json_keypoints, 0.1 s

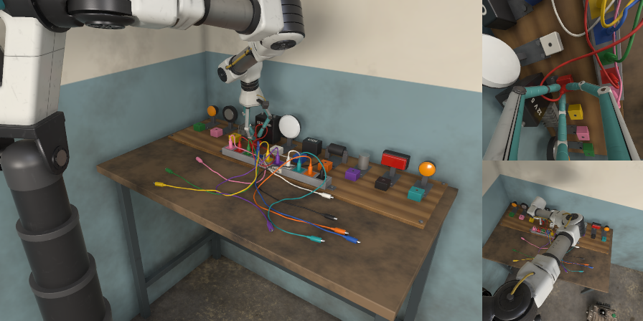R 673 -383 62, 25 -7 -97, -20 97 -12, 12, tips 0 -12 198, 12 7 198, -10 5 198. Base. Camera -589 -516 608, 88 13 -46, 14 -99 -1
{"arm": {"points": [642.8, -374.8, 178.3, 675.9, -398.0, 64.2, 669.7, -367.2, 60.5], "thumb": [0.0, -11.7, 198.3], "index": [12.4, 7.2, 198.5], "middle": [-9.6, 4.6, 198.3]}, "base": [0.0, 0.0, 0.000]}

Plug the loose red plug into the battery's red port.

{"arm": {"points": [663.5, -379.1, 194.7, 676.3, -396.5, 75.7, 669.9, -366.7, 74.5], "thumb": [0.0, -11.6, 198.2], "index": [11.7, 6.9, 198.3], "middle": [-7.9, 3.8, 198.1]}, "base": [0.0, 0.1, 0.000]}
